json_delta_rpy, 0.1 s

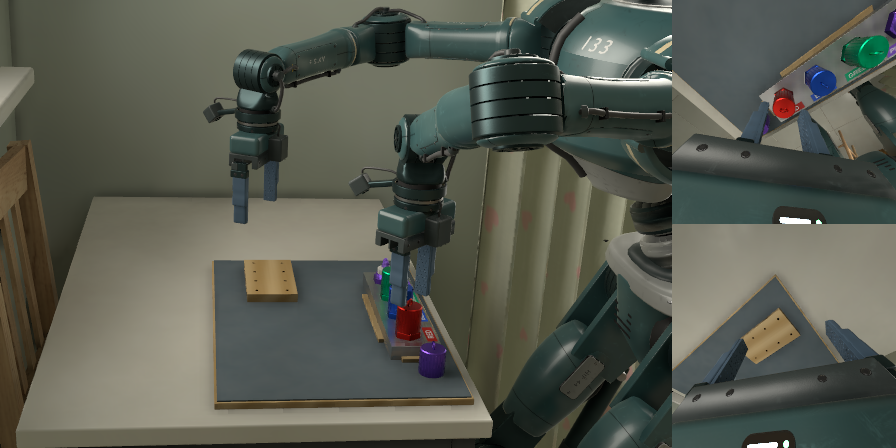R 538 -196 118, 0 0 -100, -43 -90 0, 110. L 346 94 95, 0 0 -100, -75 -66 0, 42. Base. Camera 625 1305 622, -13 -93 -33, -99 12 5

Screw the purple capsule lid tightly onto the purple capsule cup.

{"left": {"position": {"x": -1.0, "y": 2.2, "z": 3.2}, "rotation": {"roll": 0.0, "pitch": 0.0, "yaw": 4.9}}}
